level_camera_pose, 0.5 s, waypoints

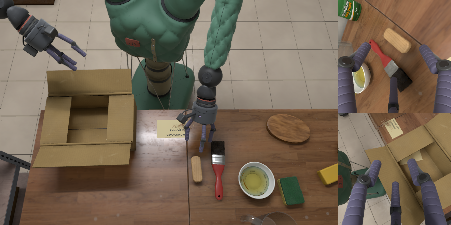R -289 715 468, 67 69 -28, -7 -32 -94, 50. L 112 901 255, -9 71 -70, -87 28 40, 84. Camera 1019, 1 93 38, 100 -1 0
R428679367567569472493468406050 L528725314491571430413528540084

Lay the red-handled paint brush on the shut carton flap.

L549733308497557418415541532084
